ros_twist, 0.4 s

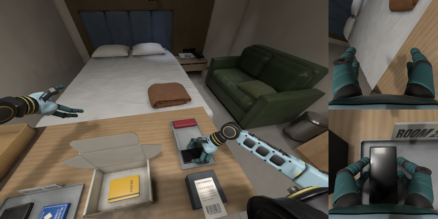R 342 -207 809, 1 57 -82, 100 -2 0, 56, tips 19 -36 131, 19 36 131, -19 41 131, -19 -41 131. L 580 347 1047, 79 -19 -58, -59 -48 -65, 112, tips 19 66 131, 19 -66 131, -19 -66 131, -19 66 131. Base. Camera 131 -14 1370, 70 -13 -70, -18 -98 0

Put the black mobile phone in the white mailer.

right_twist: {linear: {x: 0.001, y: -0.001, z: 0.087}, angular: {x: 0.00, y: 0.00, z: 0.00}}
right_gripper: {position: 0.056}
right_thumb: {thumb_x: 0.000, thumb_y: 0.000, thumb_z: 0.000}
right_index: {index_x: 0.000, index_y: 0.000, index_z: 0.000}
right_middle: {middle_x: 0.000, middle_y: -0.010, middle_z: -0.002}
right_ring: {ring_x: 0.000, ring_y: 0.008, ring_z: -0.001}
left_twist: {linear: {x: 0.001, y: -0.001, z: 0.000}, angular: {x: 0.00, y: 0.00, z: 0.00}}
left_gripper: {position: 0.112}
left_thumb: {thumb_x: 0.000, thumb_y: 0.000, thumb_z: 0.000}
left_index: {index_x: 0.000, index_y: 0.000, index_z: 0.000}
left_middle: {middle_x: 0.000, middle_y: 0.000, middle_z: 0.000}
left_ring: {ring_x: 0.000, ring_y: 0.000, ring_z: 0.000}
cmd_vel: {linear: {x: 0.000, y: 0.000}, angular: {z: 0.000}}
